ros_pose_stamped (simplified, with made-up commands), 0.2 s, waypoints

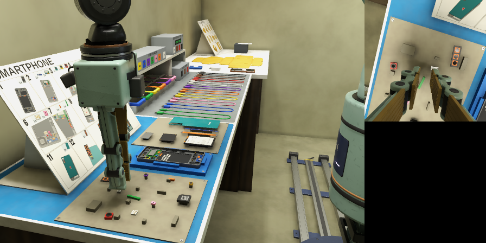R 643 465 857, 0 -2 -100, 17 -99 2, 22. Camera 363 976 1181, 26 -90 -35, -96 -27 -1
pose: {position: {x: 0.6435, y: 0.4645, z: 0.8573}, orientation: {x: 0.996, y: 0.083, z: -0.003, w: 0.009}}
gripper: {position: 0.0220}

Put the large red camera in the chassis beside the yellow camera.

pose: {position: {x: 0.6407, y: 0.5081, z: 0.8488}, orientation: {x: 0.994, y: 0.107, z: 0.001, w: -0.001}}
